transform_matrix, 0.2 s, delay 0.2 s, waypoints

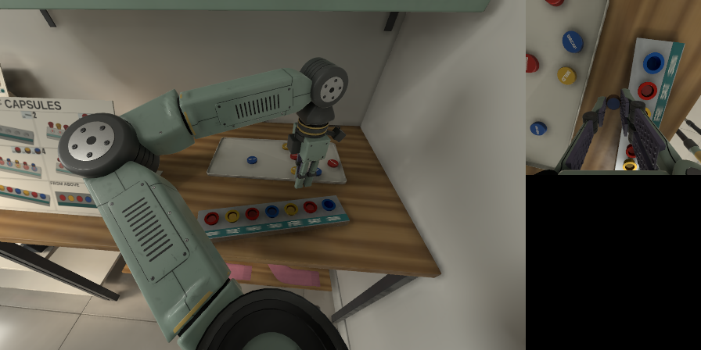R 608 -58 882, 1 1 -100, -94 -34 -1, 22. Base. Head 6 45. Camera 237 9 1247, 71 8 -70, 11 -99 0
matrix: 0.342 -0.940 0.010 0.608 -0.940 -0.342 0.006 -0.058 -0.002 -0.012 -1.000 0.882; gripper: 0.022
base: 0.000 0.000 0.000
head: 0.105 0.777

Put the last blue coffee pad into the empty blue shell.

matrix: 0.284 -0.959 0.000 0.568 -0.959 -0.284 0.003 -0.128 -0.002 -0.001 -1.000 0.877; gripper: 0.001
head: 0.110 0.771
